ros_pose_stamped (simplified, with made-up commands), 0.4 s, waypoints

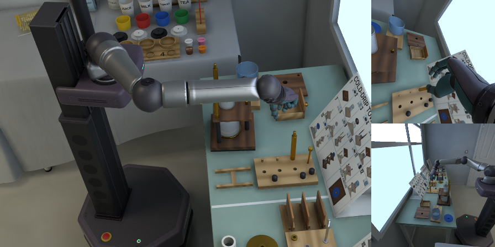R 667 -56 251, -1 1 -100, 40 91 0, 27, tips 15 26 124, 24 67 125, 6 68 125, -10 40 66, -21 40 59. Base. Camera 726 -1293 1490, -21 66 -72, 97 20 -10
pose: {position: {x: 0.6665, y: -0.0561, z: 0.2506}, orientation: {x: -0.206, y: -0.978, z: -0.003, w: 0.007}}
gripper: {position: 0.0266}
thumb: {thumb_x: 0.0150, thumb_y: 0.0260, thumb_z: 0.1240}
index: {index_x: 0.0242, index_y: 0.0674, index_z: 0.1254}
middle: {middle_x: 0.0064, middle_y: 0.0678, middle_z: 0.1254}
ring: {ring_x: -0.0100, ring_y: 0.0403, ring_z: 0.0658}
little: {little_x: -0.0212, little_y: 0.0396, little_z: 0.0593}
base: {forward: 0.0000, left: 0.0000, turn_left: 0.000}

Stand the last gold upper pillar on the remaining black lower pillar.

pose: {position: {x: 0.7215, y: -0.0649, z: 0.1955}, orientation: {x: -0.256, y: -0.967, z: -0.001, w: 0.003}}
gripper: {position: 0.0264}
thumb: {thumb_x: 0.0152, thumb_y: 0.0259, thumb_z: 0.1239}
index: {index_x: 0.0242, index_y: 0.0669, index_z: 0.1250}
middle: {middle_x: 0.0064, middle_y: 0.0679, middle_z: 0.1253}
ring: {ring_x: -0.0101, ring_y: 0.0402, ring_z: 0.0657}
little: {little_x: -0.0209, little_y: 0.0396, little_z: 0.0594}
